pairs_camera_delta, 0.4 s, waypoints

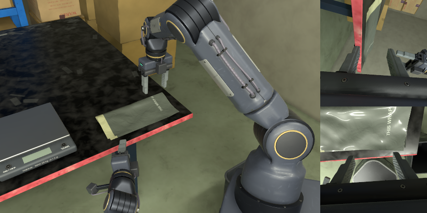R -19 -72 1038, -4 79 61, 83 -31 46, 70. L -113 141 919, -6 -49 87, -13 -86 -50, 50. Camera 1524, 3 -79 -62

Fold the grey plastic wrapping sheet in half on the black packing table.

R: position x=+1 y=+0 z=-2 rotation rx=-0.2 ry=+0.1 rz=-0.2 | L: position x=+0 y=+0 z=+0
